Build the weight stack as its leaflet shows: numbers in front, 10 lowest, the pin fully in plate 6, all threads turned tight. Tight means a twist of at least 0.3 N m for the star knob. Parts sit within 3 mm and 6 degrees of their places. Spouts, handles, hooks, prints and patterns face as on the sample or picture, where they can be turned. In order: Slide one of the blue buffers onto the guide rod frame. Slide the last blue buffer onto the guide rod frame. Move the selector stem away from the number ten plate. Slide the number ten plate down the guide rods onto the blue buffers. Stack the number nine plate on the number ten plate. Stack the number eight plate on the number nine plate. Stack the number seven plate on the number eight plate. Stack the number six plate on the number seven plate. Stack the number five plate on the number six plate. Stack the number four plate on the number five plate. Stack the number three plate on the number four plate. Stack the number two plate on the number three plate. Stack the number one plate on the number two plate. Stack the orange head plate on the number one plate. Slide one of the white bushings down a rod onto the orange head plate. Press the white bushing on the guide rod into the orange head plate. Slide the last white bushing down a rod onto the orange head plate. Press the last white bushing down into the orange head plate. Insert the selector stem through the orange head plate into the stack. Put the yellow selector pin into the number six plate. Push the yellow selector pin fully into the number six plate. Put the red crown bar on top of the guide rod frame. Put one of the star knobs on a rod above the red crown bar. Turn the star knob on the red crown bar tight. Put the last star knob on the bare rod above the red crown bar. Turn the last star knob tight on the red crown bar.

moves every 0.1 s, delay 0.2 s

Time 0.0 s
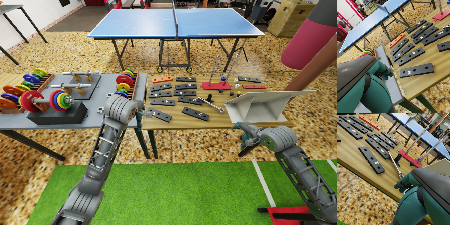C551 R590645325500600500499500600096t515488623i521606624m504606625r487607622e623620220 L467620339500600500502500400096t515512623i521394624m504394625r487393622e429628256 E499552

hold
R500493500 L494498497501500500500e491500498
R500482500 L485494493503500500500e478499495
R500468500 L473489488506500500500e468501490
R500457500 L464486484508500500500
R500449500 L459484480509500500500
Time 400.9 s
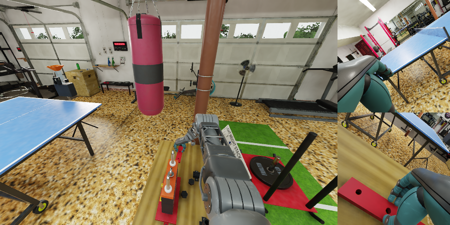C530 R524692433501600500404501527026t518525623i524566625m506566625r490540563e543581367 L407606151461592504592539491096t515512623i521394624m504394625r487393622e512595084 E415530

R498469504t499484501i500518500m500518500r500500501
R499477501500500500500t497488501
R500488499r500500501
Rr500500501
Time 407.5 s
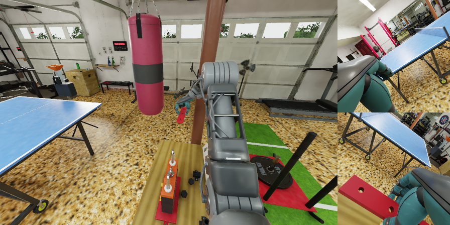C530 R524604433500600500404500527034t515520624i524569625m506569625r490543556e539523348 L407606151461592504592539491096t515512623i521394624m504394625r487393622e512595084 E415530

hold
hold
B494500503
Rt503538486m500482493 B483501508
B470503514
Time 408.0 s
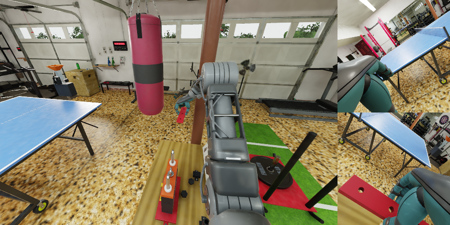C530 R524604433500600500404500527034t515520624i524569625m506569625r490543556e539523348 L407606151461592504592539491096t515512623i521394624m504394625r487393622e512595084 E415530

B459505520
B449506525
B441507529
B435509531
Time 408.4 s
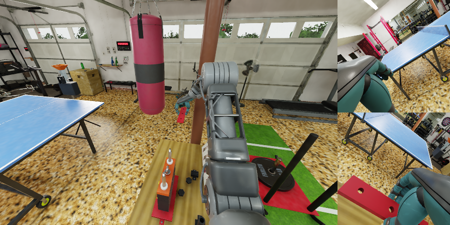C530 R524604433500600500404500527034t514520624i524568625m506569625r490543556e540523347 L407606151461592504592539491096t515512623i521394624m504394625r487393622e515595083 E415530

B432511533
B431513534
B433515533
B438516531
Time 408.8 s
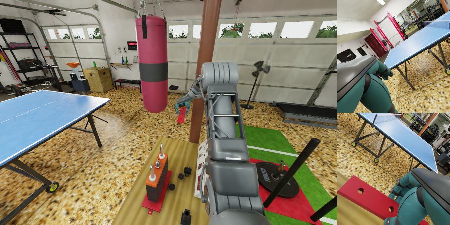C530 R524604433500600500404500527034t514520624i525568625m507569625r490543556e539523348 L407606151461592504592539491096t515512623i521394624m504394625r487393622e512595084 E415530

B445515528
B453513524
B463511519
B474509513
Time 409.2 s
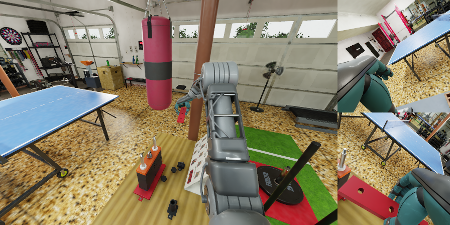C530 R524604433501600500404501527034t514520624i525568625m507569625r490543556e540523347 L408606151461592504592539491096t515512623i521394624m504394625r487393622e516595083 E415530

Rt506538486m499481492 B486505507
hold
hold
hold
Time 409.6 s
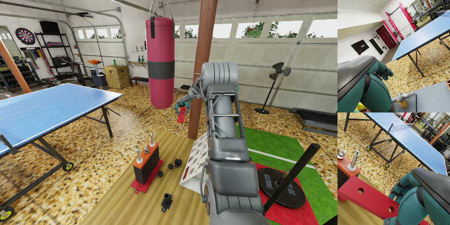C530 R524604433500600500404500527034t514520624i525568625m507569625r490543556e538523348 L408606150461592504592539491096t515512623i521394624m504394625r487393622e512595085 E415530

hold
hold
R500498501
hold
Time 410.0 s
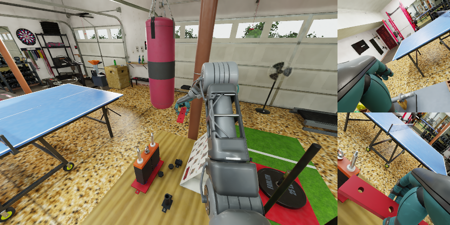C530 R524604433500600500404500527034t515520624i525569625m507569625r490543556e539523348 L407606151461592504592539491096t515512623i521394624m504394625r487393622e512595084 E415530

hold
hold
hold
R491498493500501500500
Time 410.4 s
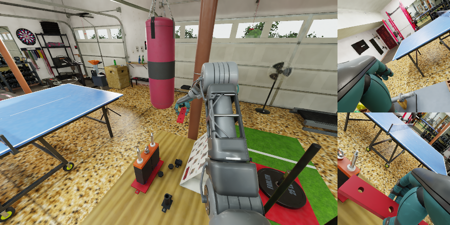C530 R524604433500600500404500527034t515520624i525569625m507569625r490543556e539523348 L407606151461592504592539491096t515512623i521394624m504394625r487393622e512595084 E415530

R480498484500502500500
R468499474500502500500
R463499469500503500500
R468499473
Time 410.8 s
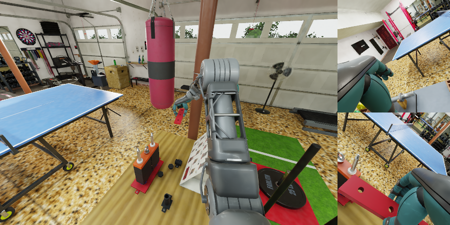C530 R519605429500600500404500529034t515520624i525569625m507569625r490543556e537521346 L407606151461592504592539491096t515512623i521394624m504394625r487393622e512595084 E415530

R477499479499502500500e516488486
R482499485499502500500e544496492
R482497486500502500500e552501494
R480497484e544504495
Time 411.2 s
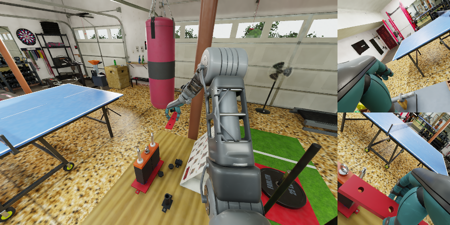C530 R507606418500600499405501532034t516520624i525569625m507569625r490543556e536513338 L407606151461592504592539491096t515512623i521394624m504394625r487393622e512595084 E415530

R470498476500502500500e541506496
R461499468500503500500e535507496
R455499464500504501500e523506497
R455499463500504501500e508502497
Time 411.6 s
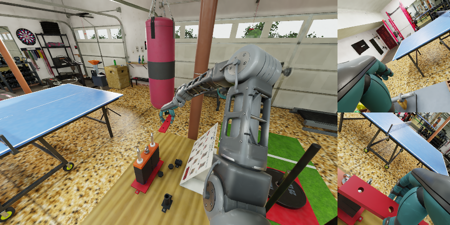C530 R497606410501600500406501534034t516520624i525569625m507569625r490543556e555515335 L407606151461592504592539491096t515512623i521394624m504394625r487393622e512595084 E415530

R456499463500504500500e498498498
R458500464500504500500e490495499
R463502469e485494500
R470506476499503500500e483495501
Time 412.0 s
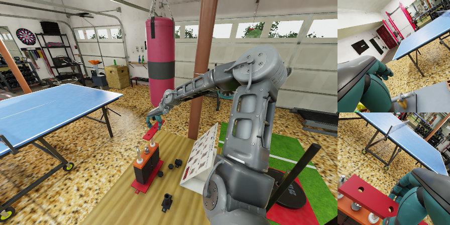C530 R478607395501600500408501539034t516520624i525569625m507569625r490543556e560515334 L407606151461592504592539491096t515512623i521394624m504394625r487393622e512595084 E415530

R482511486
R491513493
R498509498
R499502500500500501500
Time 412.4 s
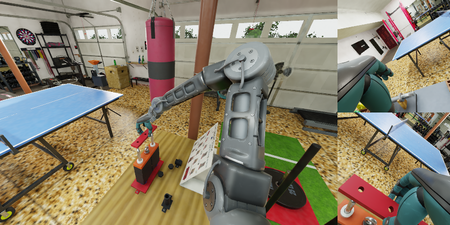C530 R468611386501600500409501542034t516520624i525569625m507569625r490543556e553513335 L407606151461592504592539491096t515512623i521394624m504394625r487393622e512595084 E415530

hold
hold
R500498501
R500500501
R500502501501500499500
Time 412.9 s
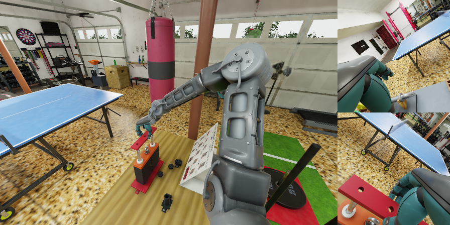C530 R467613386500600500409500542034t516520624i525569625m507569625r490543556e552514336 L408606151461592504592539491096t515512623i521394624m504394625r487393622e512595084 E415530

R500504501
R499503501
R499503501501500500500
R499503501
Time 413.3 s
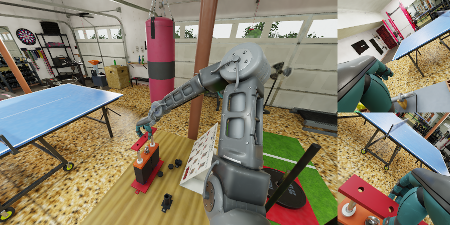C530 R468614386501600500409501542034t516520624i525569625m507569625r490543556e551514336 L407606151461592504592539491096t515512623i521394624m504394625r487393622e512595084 E415530

R499504501
R499504501501501499500
R500504501
R499503501
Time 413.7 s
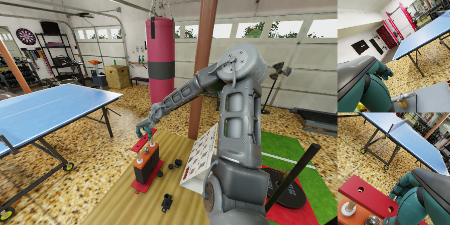C530 R467617386501600501409500542034t516520624i525569625m507569625r490543556e549514337 L407606151461592504592539491096t515512623i521394624m504394625r487393622e512595084 E415530

R500504500
R500504501
R500504500
R500504501
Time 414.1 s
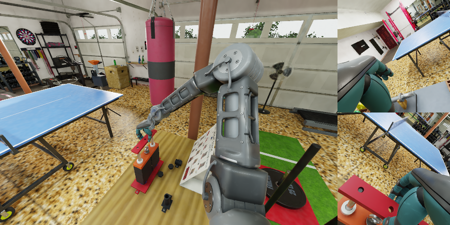C530 R467619386502600502410501543034t516520624i525569625m507569625r490543556e547514337 L408606151461592504592539491096t515512623i521394624m504394625r487393622e512595084 E415530

R500503500
R500504501
hold
hold
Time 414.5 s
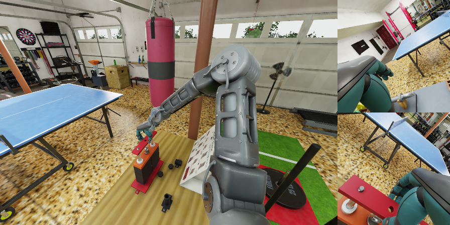C530 R467621387502600502410501543034t516520624i525569625m507569625r490543556e546515339 L407606151461592504592539491096t515512623i521394624m504394625r487393622e512595084 E415530

R500498500
hold
Rt503538486i497480494
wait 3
R500500500t501522494i498489497m499489496
Rt500502500i500499500m500499500
Rt500498500i500502500m500502500
Rt500497500i500504500m500504500
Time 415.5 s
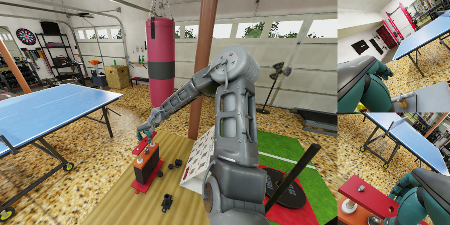C530 R467622387502600502410501543034t515520624i524569626m506569625r490543556e546515339 L407606151461592504592539491096t515512623i521394624m504394625r487393622e512595084 E415530

Rt500495500i500509500m500508500r500499502
Rt500496500r500499505
Rt500499500i499504500m500504500r500499505
Rt500502500r500499506
